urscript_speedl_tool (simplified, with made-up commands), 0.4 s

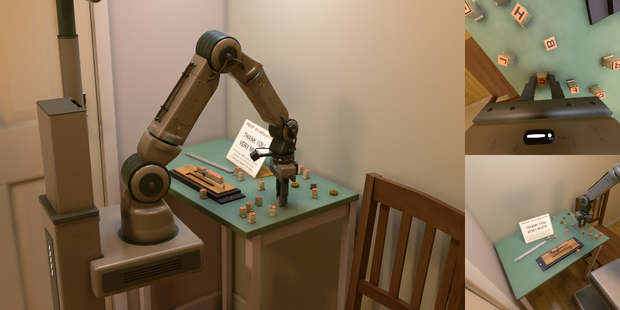R 149 818 1862, 0 100 0, -25 0 97, 28. Base. Camera 843, 0 34 94, 100 0 0

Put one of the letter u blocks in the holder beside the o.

speedl(in_tool([-0.002, 0.000, 0.001, 0.00, 0.00, 0.00]), a=5)
rq_move(235)
set_base([0.000, 0.000, 0.000])
